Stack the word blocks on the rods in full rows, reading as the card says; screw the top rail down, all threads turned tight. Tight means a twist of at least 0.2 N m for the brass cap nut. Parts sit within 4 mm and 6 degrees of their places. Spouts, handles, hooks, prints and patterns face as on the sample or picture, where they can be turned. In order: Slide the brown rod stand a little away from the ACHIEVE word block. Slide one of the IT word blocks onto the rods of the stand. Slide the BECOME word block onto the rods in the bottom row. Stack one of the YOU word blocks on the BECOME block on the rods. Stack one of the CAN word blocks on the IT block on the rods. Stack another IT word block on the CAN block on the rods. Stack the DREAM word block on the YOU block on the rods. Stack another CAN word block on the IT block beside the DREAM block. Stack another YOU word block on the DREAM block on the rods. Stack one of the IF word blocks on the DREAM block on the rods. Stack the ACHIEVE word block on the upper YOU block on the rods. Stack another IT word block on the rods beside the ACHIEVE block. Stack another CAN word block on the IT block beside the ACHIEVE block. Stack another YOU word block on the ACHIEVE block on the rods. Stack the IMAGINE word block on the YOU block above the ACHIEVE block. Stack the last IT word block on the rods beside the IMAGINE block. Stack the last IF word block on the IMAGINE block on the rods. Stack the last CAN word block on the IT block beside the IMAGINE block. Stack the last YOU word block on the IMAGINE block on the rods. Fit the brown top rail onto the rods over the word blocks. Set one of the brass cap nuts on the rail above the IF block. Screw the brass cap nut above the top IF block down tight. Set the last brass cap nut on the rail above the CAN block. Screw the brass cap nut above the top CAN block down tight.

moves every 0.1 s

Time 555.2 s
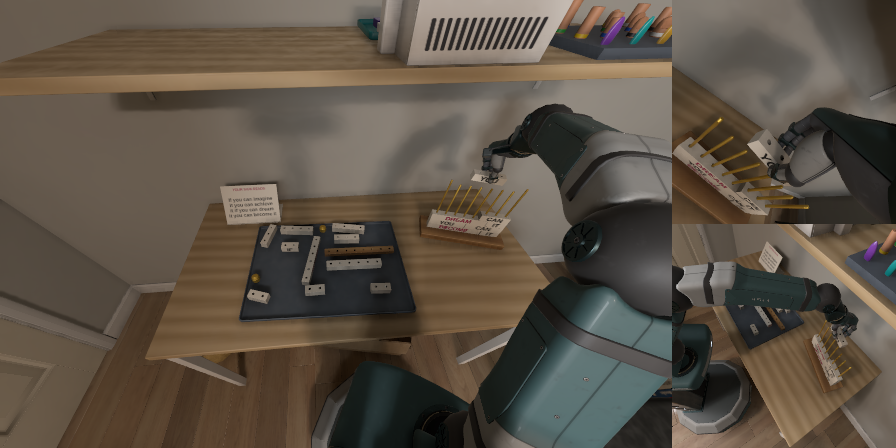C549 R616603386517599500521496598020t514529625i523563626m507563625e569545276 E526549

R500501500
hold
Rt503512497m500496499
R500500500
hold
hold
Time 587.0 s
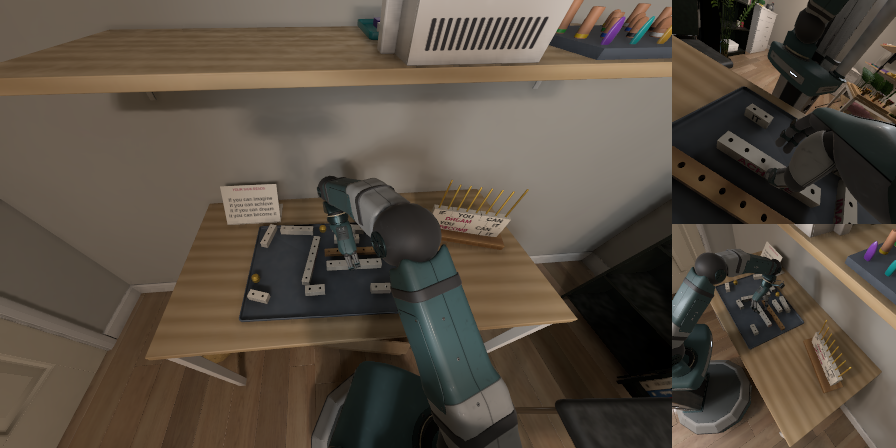C549 R515656348525597501505500400035t515522624i524572625m506572625e527568301 E526549

R501507500
R502512500500501500500
R502516500
R501516500
R500512500
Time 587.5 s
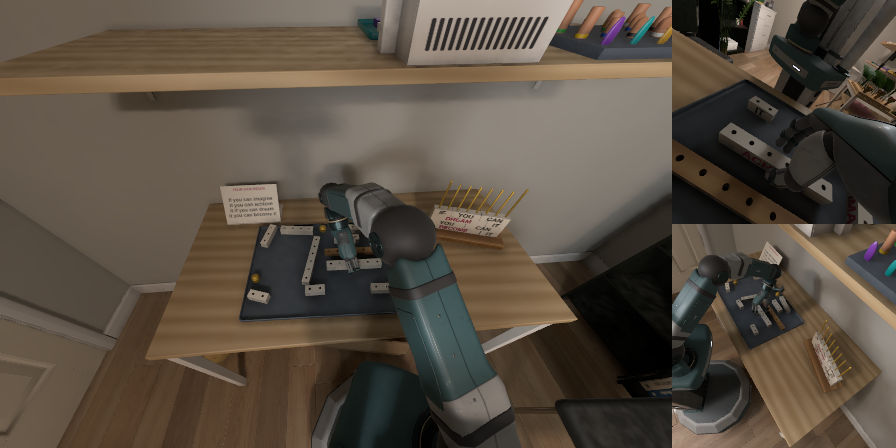C549 R516663348526597501505500400035t515522624i524572625m506572625e526571303 E526549

R500508500
hold
R500501500
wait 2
Rt500505500i500496500m500495500
hold
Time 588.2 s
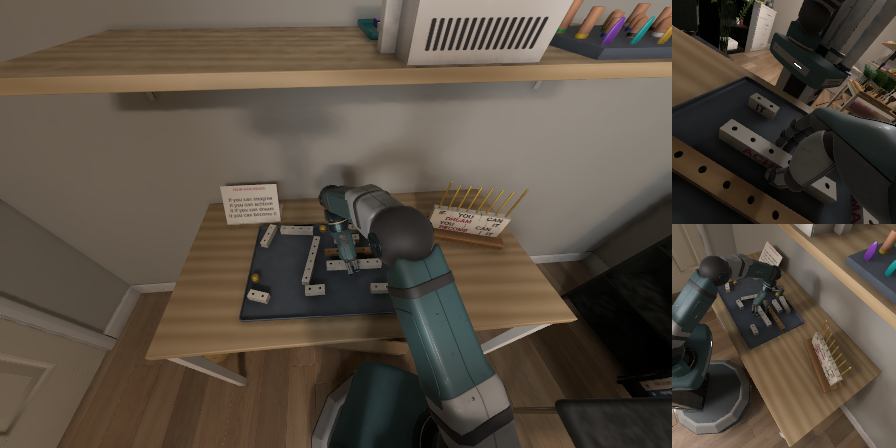C549 R516665348526597501505500400033t515523624i524571625m506571625e526572303 E526549

Ri500495500m500495500
Rt500504500i500495500m500495500
Rt500504500i500495500m500495500
Rt500504500i500495500m500495500
Rt500501500i500499500m500499500
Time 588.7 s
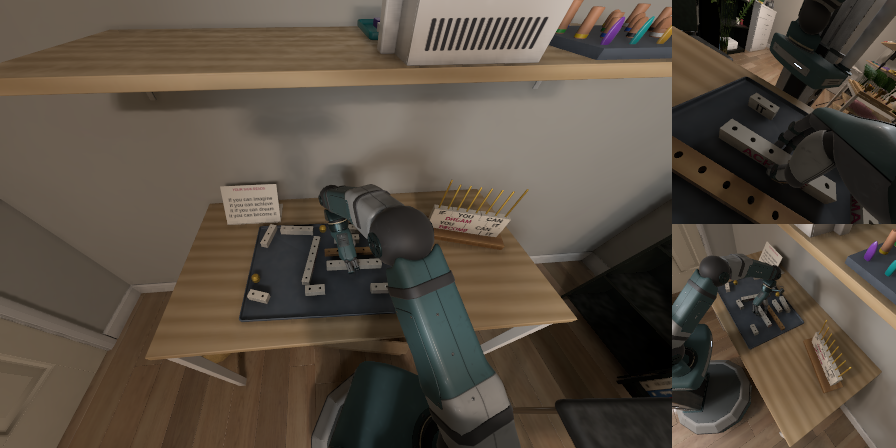C549 R516665348526597501505500400021t515528625i524564626m506564626e526572303 E526549

Rt501505498i499499499m500498498
Rt501510497i499497499m500497498
Rt501511497i499496499m500496498
Ri500495499m500495499
hold
hold
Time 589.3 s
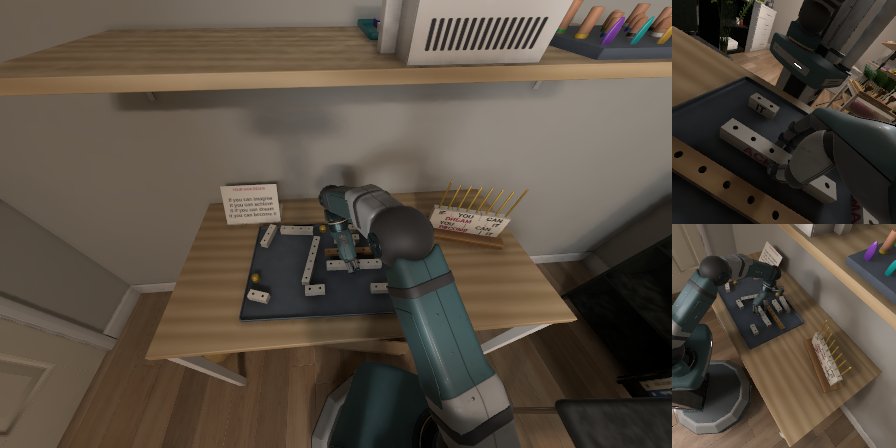C549 R516665348526597501505500400020t515529624i524564625m507564625e526572303 E526549

R500498500m499495498
R501491500
R502483500502502499500
R506479501505507497500
R510479503509512495500
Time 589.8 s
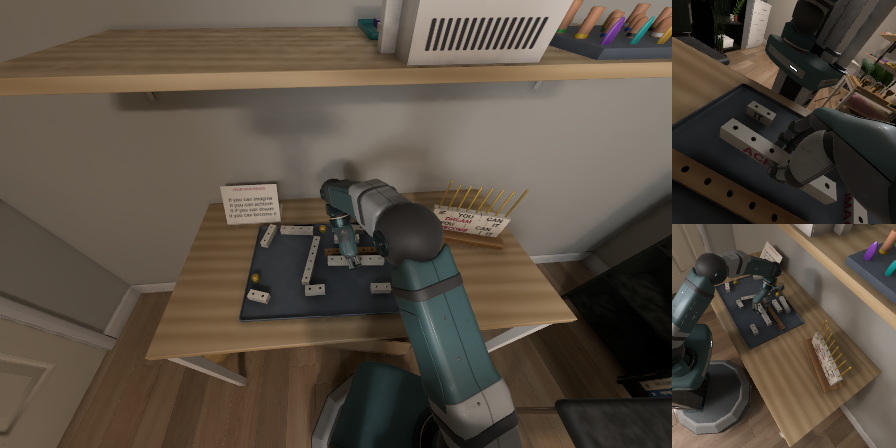C549 R518658349528596504498505400020t515529624i524564625m506564625e528568301 E526549

R515482505513518493500
R518484506515523492500
R520489507516526492500
R521493508517527493500
R522495509517529493500
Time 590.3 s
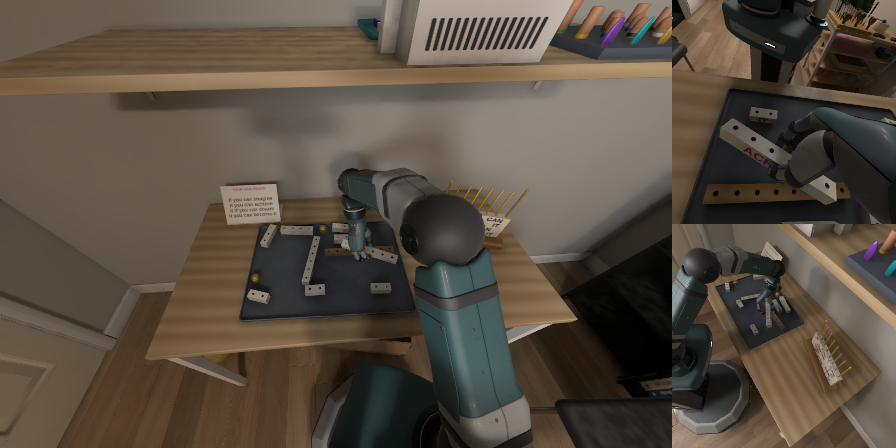C549 R528652353545588514459534415020t515529624i524564625m506564625e535559295 E526549

R523495509517531494500
R524496509517533495500
R524496509516533496500
R524496509516533497500
R524496509515533498500
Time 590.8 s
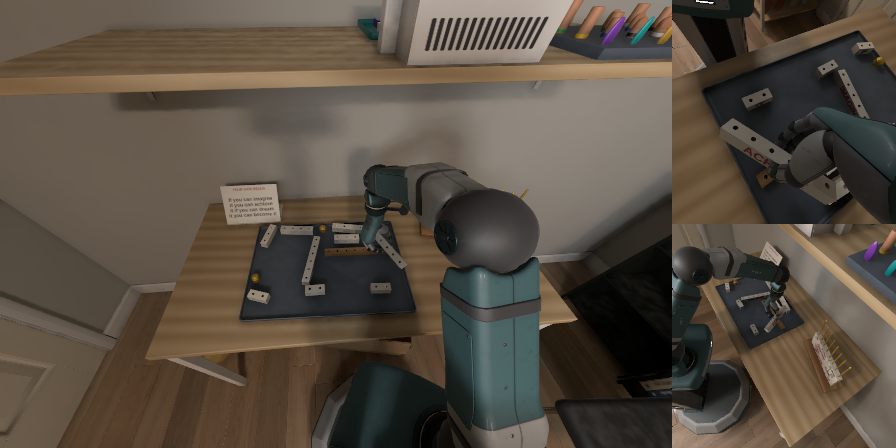C549 R542650357559580507426557465020t515529624i524564625m506564625e543552289 E526549

R524496509515534499500
R525496509515534500500
R525495509515534501500
R526495508514534502500
R526495508514534503500
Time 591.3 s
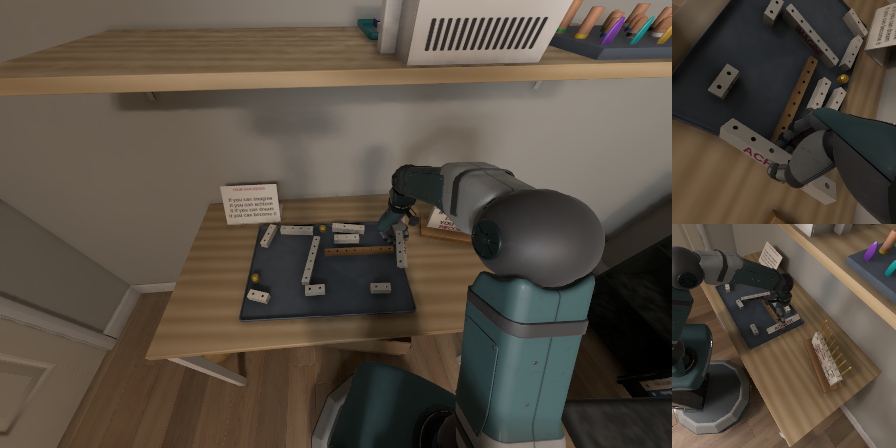C549 R553648361558581492422558523020t515529624i524564625m506564625e550547283 E526549

R527495508514534504500
R527495507515533505500
R528495506515533506500
R528495506515533507500
R529497505515533508500
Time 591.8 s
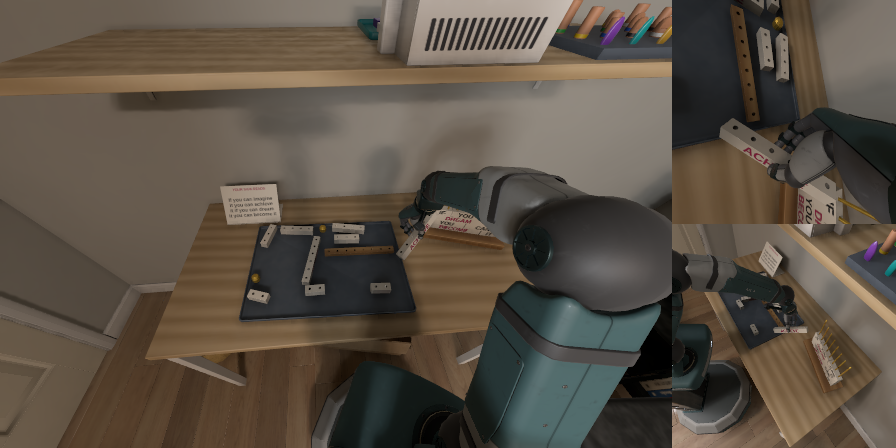C549 R568645364540590483453536581020t515529624i524564625m506564625e556543276 E526549

R528498505515531508500
R528500504515530509500
R526504503515527509500
R524509502514524508500
R521514501512520507500
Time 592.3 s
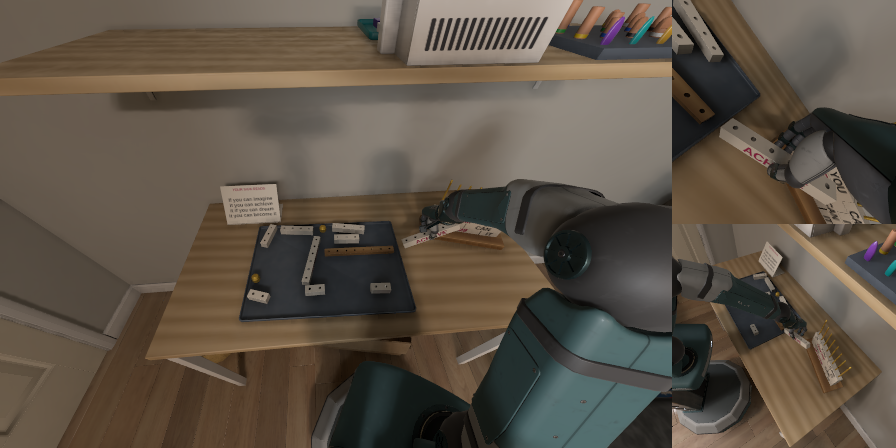C549 R579647366520598492493510599020t515529624i524564625m506564625e560541272 E526549

R517517501509516506500
R511520500506510504500
R505522500
R502519500501501500500
R501514499
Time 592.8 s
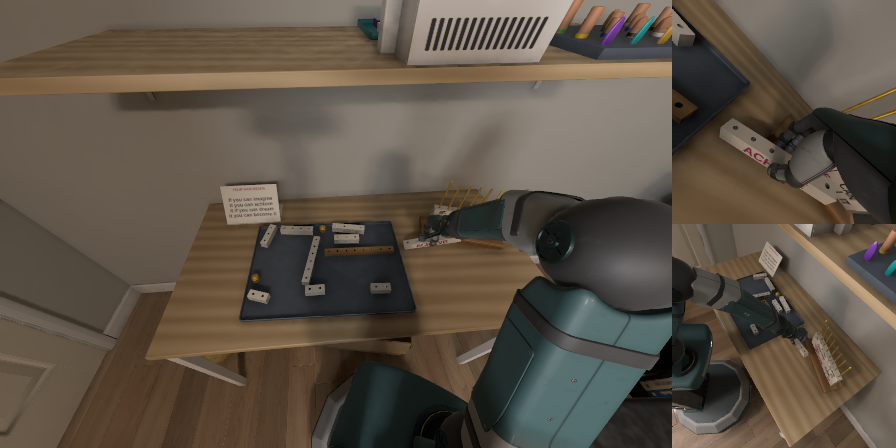C549 R584658367513599499509500600020t515529624i524564625m506564625e562544277 E526549

R501511499t500509498i499495498
R500511500
R500511500
R500511500
R501511500
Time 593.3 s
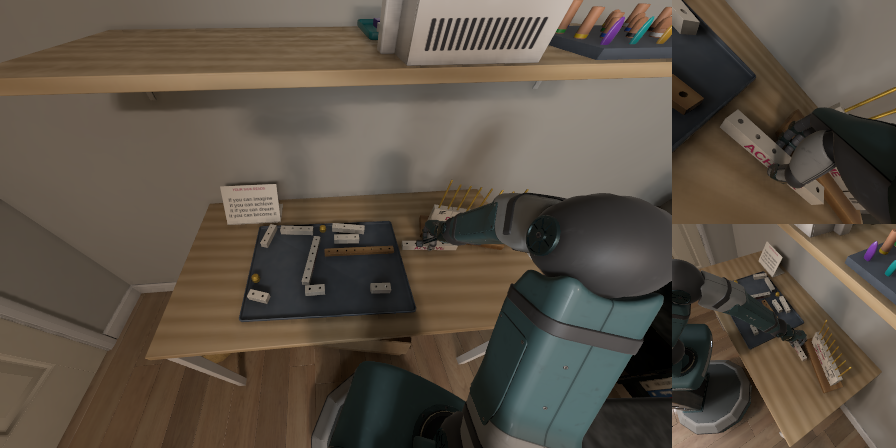C549 R584664367513599499509500600020t515529624i524563625m506564625e563546280 E526549

R501510500
R500506500500498498500
R499502499500496497500
R499501500500495496500
R500499500500496497500
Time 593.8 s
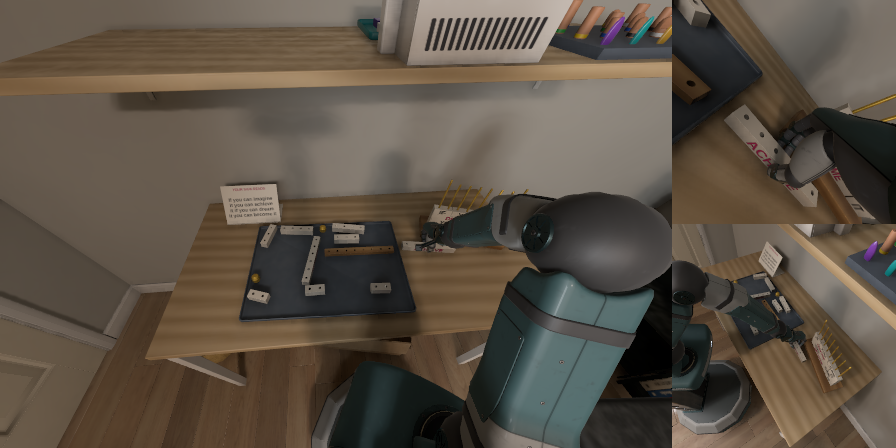C549 R584666367517599500503500600020t515529624i524564625m506563625e564547282 E526549

R500491500500497498500
R501479500500499499500
R503464502
R506452505500501500500
R508446506500502500500
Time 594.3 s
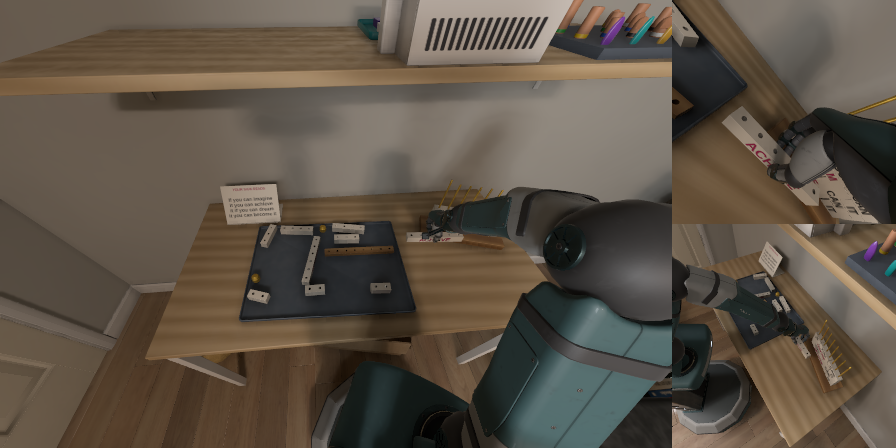C549 R585650368518598500502500600020t515529624i524564625m506563625e562543274 E526549

R508444506500502501500
R508443506500502501500
R509443506500502500500
R509444506500502500500
R509445507500502500500
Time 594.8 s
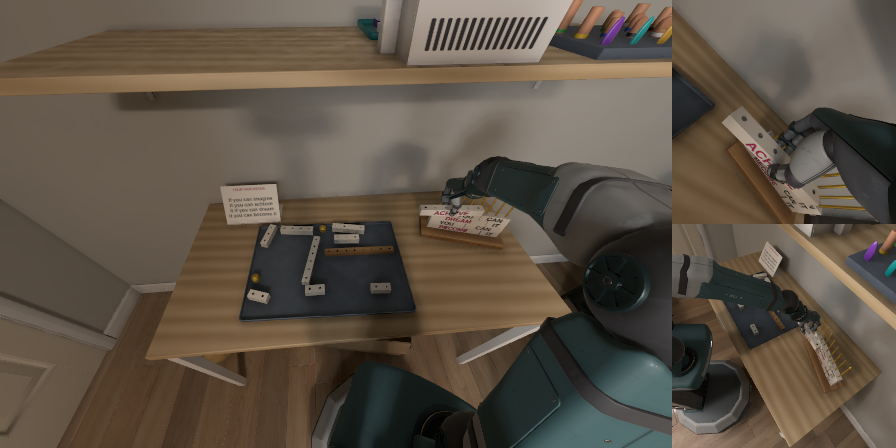C549 R590620371517599500506499600020t515529624i524564625m506563625e560538263 E526549

R511451508500502500500
R513458509500503500500
R514467509501503500500
R515476510501503500500
R523486516501504501500
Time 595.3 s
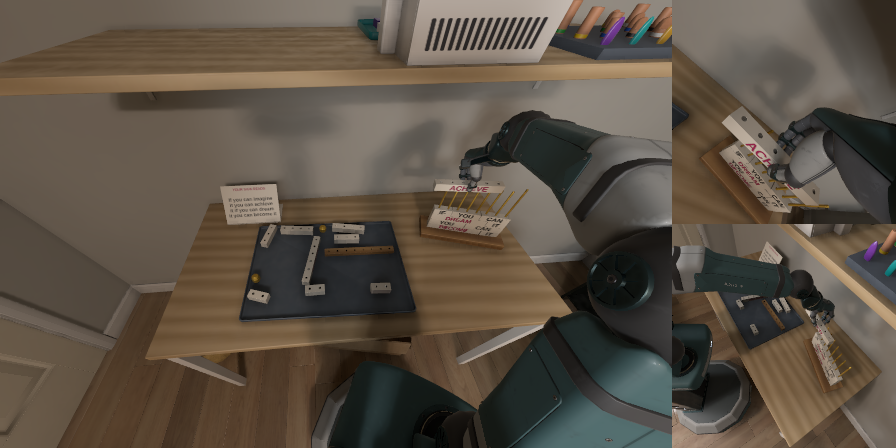C549 R597602376516599500511498599020t515529624i524564625m506563625e561538263 E526549

R531494522501506501500
R534498523501506501500
R531498519501506501500
R522502512
R513507507501502500500
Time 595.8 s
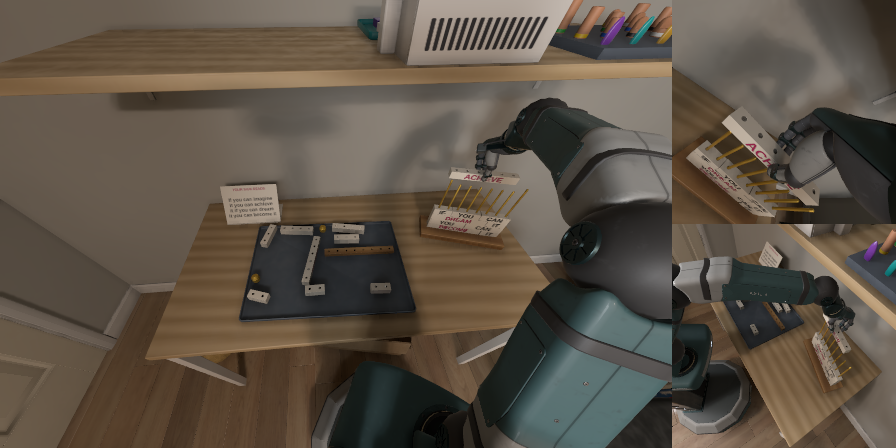C549 R611602386514599499520498598020t515529624i524564625m506563625e567544275 E526549

R505507503
R502504501
hold
R500500499
hold
